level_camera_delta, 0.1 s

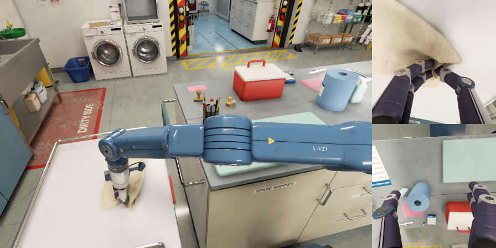R 743 253 856, 0 100 0, -98 0 -21, 126, tips 0 -75 146, 12 74 147, -12 74 147. L -238 622 439, -15 99 -1, 43 6 -90, 0, tips 0 9 146, 12 -7 146, -12 -6 148. Camera 676, -2 59 80, 100 3 0

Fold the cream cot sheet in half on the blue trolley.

R498500500500500500500 L500505498499500499500t500481491i500511494m500517492
